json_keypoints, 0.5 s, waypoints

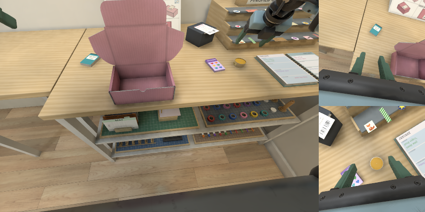R 700 -437 912, 48 -17 -86, -33 -94 0, 82. L 548 286 1065, 63 1 -78, 0 -100 -1, 34. Base. Camera 228 -8 1161, 59 -7 -80, -11 -99 0
{"right": {"points": [642.0, -417.0, 1015.4, 716.5, -389.3, 912.1, 682.6, -485.1, 911.9]}, "left": {"points": [472.6, 284.8, 1158.1, 548.1, 258.8, 1064.6, 548.2, 312.6, 1065.2]}, "base": [0.0, 0.0, 0.000]}

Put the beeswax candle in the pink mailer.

{"right": {"points": [639.8, -418.3, 957.9, 714.1, -390.5, 854.5, 680.2, -486.3, 854.3]}, "left": {"points": [472.9, 284.2, 1158.1, 548.3, 258.3, 1064.4, 548.4, 312.1, 1065.1]}, "base": [-0.2, -0.1, 0.000]}
